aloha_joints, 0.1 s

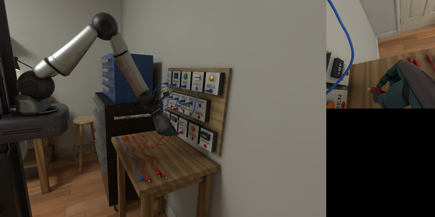R joints 13 48 12 101 88 -32 28, 630 -122 147, 75 7 -66, -30 -86 -42, 1, tips 16 35 123, 16 58 125, 6 45 63, -10 43 56, -22 42 51. Torso joints 729. Base. Camera 200 -785 456, 46 86 -23, 89 -46 4
[0.227, 0.835, 0.202, 1.767, 1.532, -0.565, 0.483, 0.01, 0.016, 0.035, 0.123, 0.016, 0.058, 0.125, 0.006, 0.045, 0.063, -0.010, 0.043, 0.056, -0.022, 0.042, 0.051, 0.729, 0.000, 0.000, 0.000]

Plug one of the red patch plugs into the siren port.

[0.270, 0.913, 0.206, 1.666, 1.421, -0.391, 0.382, 0.00, 0.017, 0.044, 0.120, 0.018, 0.049, 0.121, 0.006, 0.045, 0.064, -0.010, 0.043, 0.056, -0.021, 0.041, 0.051, 0.729, 0.000, 0.000, 0.000]
